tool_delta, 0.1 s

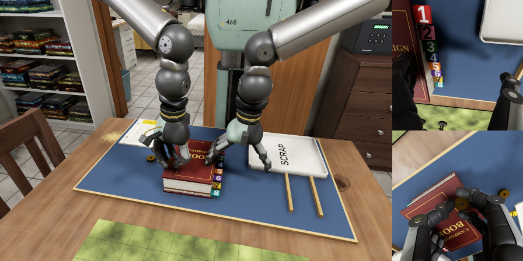R -67 415 489, -6 100 3, -78 -7 63, 20, tips 0 -13 142, 23 6 142, 0 25 147, -23 6 141. L 115 433 503, -8 100 1, 97 8 -22, 126, tips 0 85 140, 23 -83 141, 0 -83 141, -23 -83 142. Base. Camera 506, 0 54 84, 100 1 0

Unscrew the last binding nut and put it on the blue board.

R499502499501504453485t500521489i500496500m500476493r500497500 L500501501498500500500t500500500i500502501m500502501r500500500 B500500500
